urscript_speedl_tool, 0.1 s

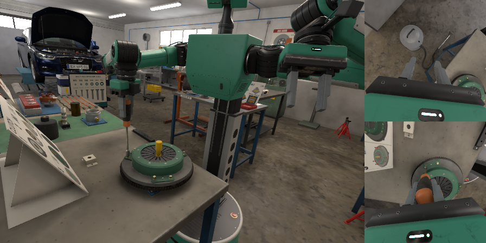R -187 204 636, 0 100 1, 38 0 92, 29. L 261 62 362, -12 88 -46, -97 0 26, 45. Base. Camera 445, 3 33 94, 100 -9 0

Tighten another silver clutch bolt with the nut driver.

speedl(in_tool([-0.014, -0.005, -0.069, 0.00, -0.04, -1.95]), a=5) # right
rq_move(254) # right
speedl(in_tool([-0.005, -0.003, -0.008, 0.00, 0.00, 0.00]), a=5) # left
rq_move(150) # left
set_base([0.000, 0.000, 0.00])
